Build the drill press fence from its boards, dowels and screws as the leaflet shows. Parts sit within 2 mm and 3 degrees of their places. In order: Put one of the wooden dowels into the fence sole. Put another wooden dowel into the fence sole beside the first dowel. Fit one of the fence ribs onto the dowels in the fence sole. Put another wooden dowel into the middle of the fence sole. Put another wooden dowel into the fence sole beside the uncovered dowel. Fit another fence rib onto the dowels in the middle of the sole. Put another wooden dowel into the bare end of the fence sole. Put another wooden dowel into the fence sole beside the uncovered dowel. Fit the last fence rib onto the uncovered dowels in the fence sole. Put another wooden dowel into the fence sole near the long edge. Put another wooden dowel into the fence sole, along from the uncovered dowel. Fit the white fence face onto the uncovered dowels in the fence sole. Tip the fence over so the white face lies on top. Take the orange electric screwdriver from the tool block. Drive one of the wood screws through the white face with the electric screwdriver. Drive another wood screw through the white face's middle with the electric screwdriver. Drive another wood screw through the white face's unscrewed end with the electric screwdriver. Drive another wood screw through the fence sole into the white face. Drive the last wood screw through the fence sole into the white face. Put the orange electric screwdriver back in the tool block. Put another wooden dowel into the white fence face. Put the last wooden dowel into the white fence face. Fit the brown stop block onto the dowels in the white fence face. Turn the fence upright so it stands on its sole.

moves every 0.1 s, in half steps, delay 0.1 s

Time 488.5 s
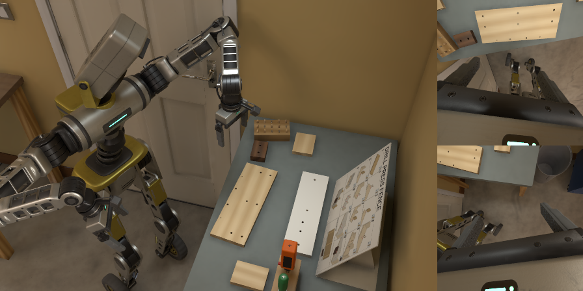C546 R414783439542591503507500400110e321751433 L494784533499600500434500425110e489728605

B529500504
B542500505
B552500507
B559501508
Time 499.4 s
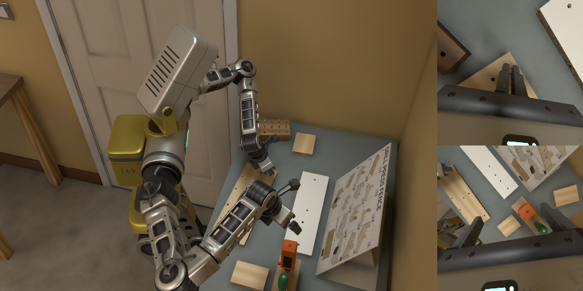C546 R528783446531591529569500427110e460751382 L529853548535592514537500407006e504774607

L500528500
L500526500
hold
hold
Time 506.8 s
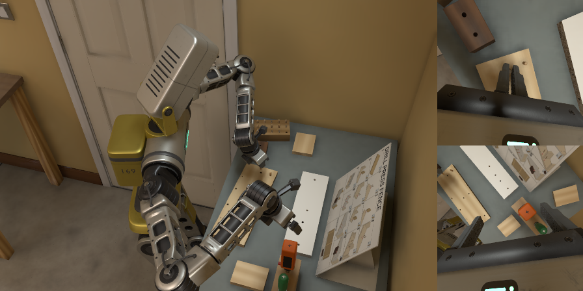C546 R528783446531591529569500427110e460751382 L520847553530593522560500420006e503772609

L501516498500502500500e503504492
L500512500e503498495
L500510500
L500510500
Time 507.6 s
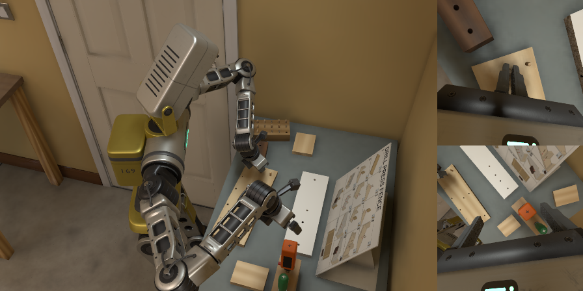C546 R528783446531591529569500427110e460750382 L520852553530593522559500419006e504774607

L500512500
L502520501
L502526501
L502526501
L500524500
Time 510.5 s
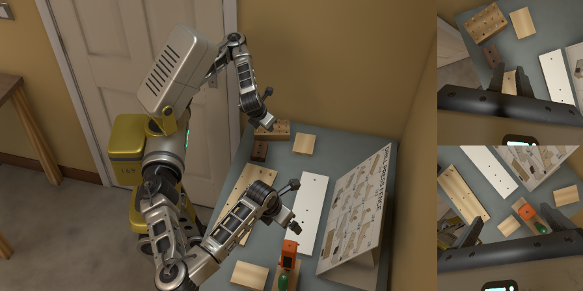C546 R528783446531591529569500427110e460750382 L526803564530589533566506425022e498751616

L523410533492494497500e457448523
L518426527494496498500
L513448519496498499500
L508472510
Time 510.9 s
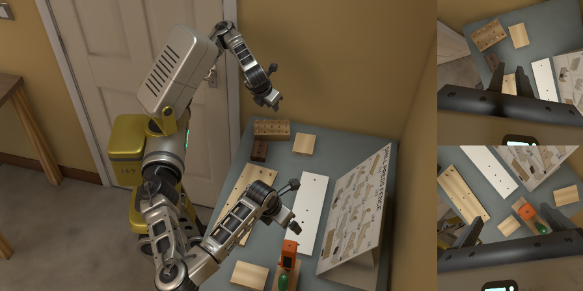C546 R528783446531591529569500427110e460750382 L531786570530591530569501427022e489742621

hold
hold
hold
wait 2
Re503508500
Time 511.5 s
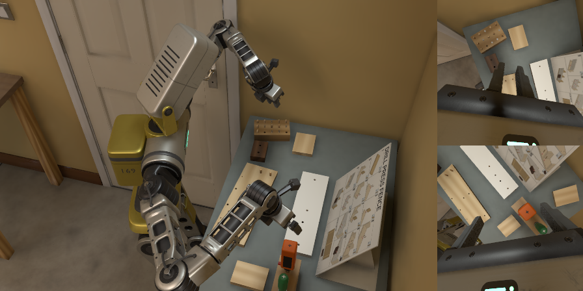C546 R528783446531591529569500427110e460750382 L531784571530591529569501427022e488741622

Re507516500
Re508526499
hold
Re509520501
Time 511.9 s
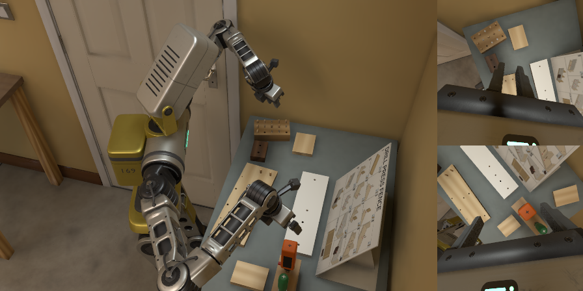C546 R528783446531591529569500427110e461754382 L531784571530591529569501427022e488741622

Re512526501 L500500500498500499500
Re513526502
Re510524502 Le498498503
Re510526502 Le499500502
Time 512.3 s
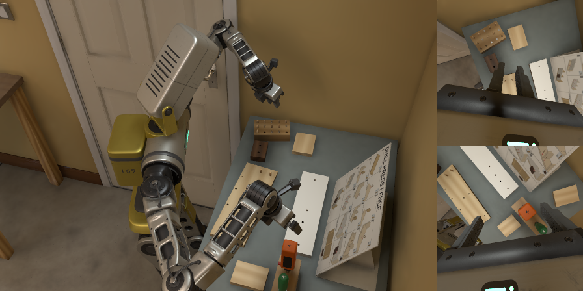C546 R528783446531591529569500427110e464760382 L531784571531591529569500427022e488741622

Re511528505
Re513526506
Re516528509
Re518534510
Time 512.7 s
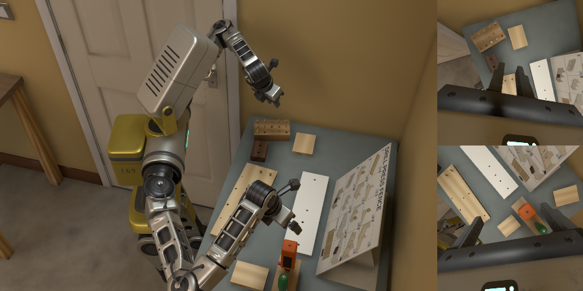C546 R528783446531591529569500427110e466764383 L531784571531591529569500427022e488741622

Re518542510
Re523542516
Re518536513
hold
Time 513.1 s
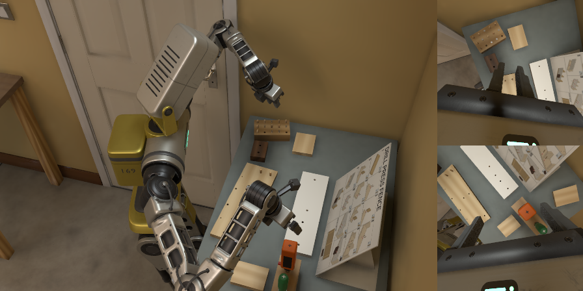C546 R528783446531591529569500427110e470772386 L531784571531591529569500427022e488741622

hold
hold
hold
R500510483
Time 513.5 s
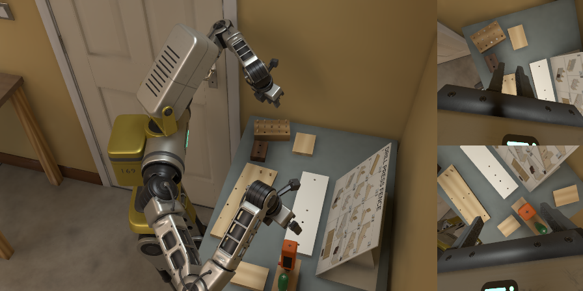C546 R528783446531591529569500427110e471774386 L531784571531591529569500427022e488741622

R498520462
R494530439
R492538424
R494544415
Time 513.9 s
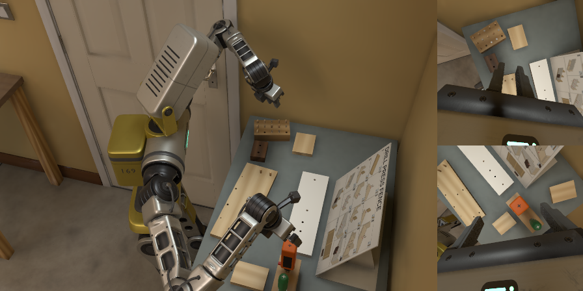C546 R527788437531591529569500427110e462772383 L531784571531591529569500427022e488741622

R495544413
R495544416
R494544418
R493548419
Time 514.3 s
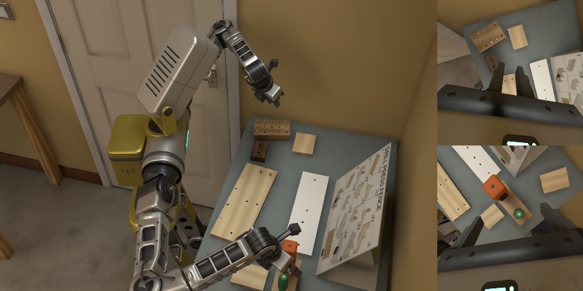C546 R526798419531591529569500427110e443759379 L531784571531591529569500427022e488741622

R489554424500502500500
R485558438499508502500
R482558456497516505494
R482552477495524507500
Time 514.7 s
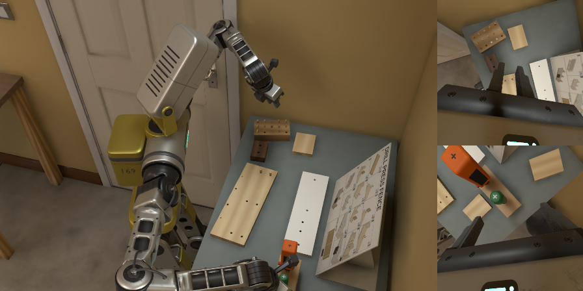C546 R523809404531591528566500425110e436748380 L531784571531591529569500427022e488741622

R482548495493530507500
R483546507491534509500
R482544519493534507500
R481540531494534505500
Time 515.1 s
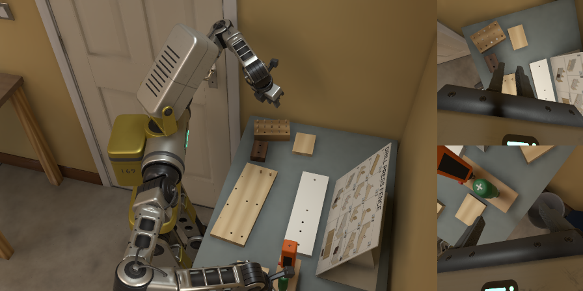C546 R519821404531594515544499410104e436745381 L531784571531591529569500427022e488741622

R481538538492536504500
R481538545493538503500
R481536552494538501500
R479536558496538499500
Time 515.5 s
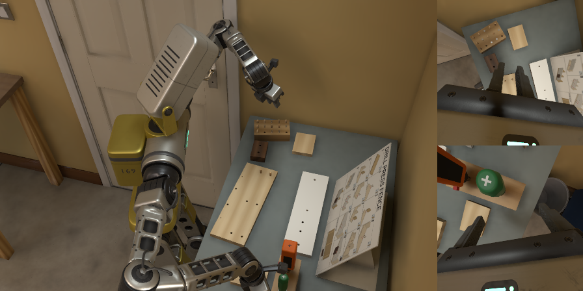C546 R515828412531595503523496403104e438748380 L531784571531591529569500427022e488741622

R478538563496540499500
R479540568498540496500
R477544574501540496500
R476546576503538495500
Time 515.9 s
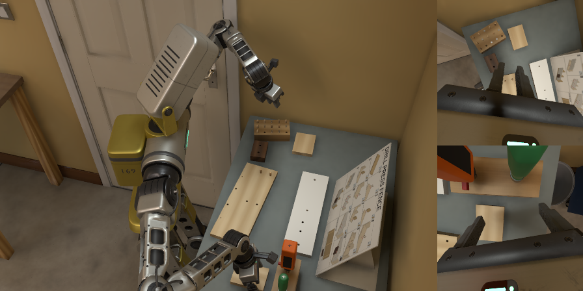C546 R511837426532594492494494400104e444765379 L531784571531591529569500427022e488741622

R480544574506534495500
R485542556508528496500
R493534534507520497500e511548520
R498520513
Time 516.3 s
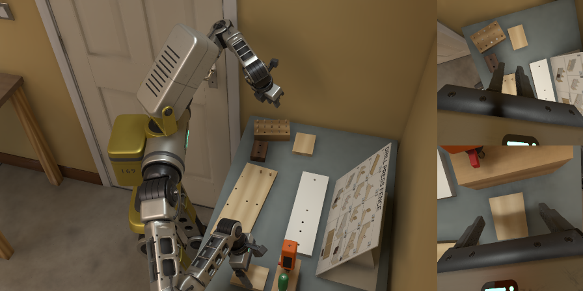C546 R507846440532594489471499404104e450788385 L531784571531591529569500427022e488741622

hold
R500502500
hold
R503504500
R509524497502500501500
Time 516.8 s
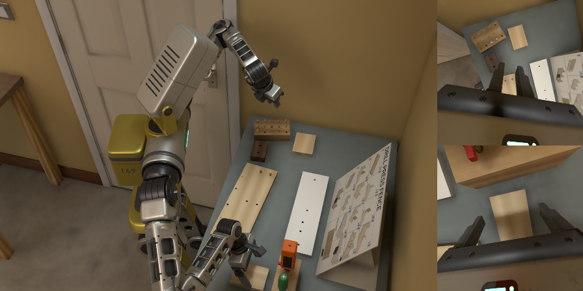C546 R507848441532594489469499405104e451791386 L531784571531591529569500427022e488741622

R517544497
R517548497
R515540496
R509528497501500498500
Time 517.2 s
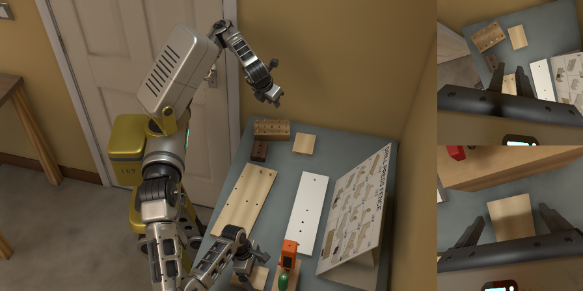C546 R510857440532594489469500405104e451795388 L531784571531591529569500427022e488741622

R507516497
R503508500
hold
hold
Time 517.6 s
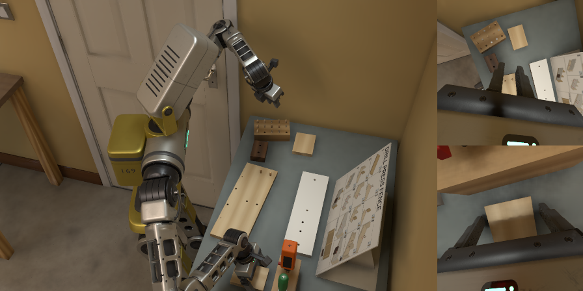C546 R511859440532594490469500405104e451796388 L531784571531591529569500427022e488741622

R500500500500500500460
R500500500500500500460
R500500500500500500460
R500500500500500500490
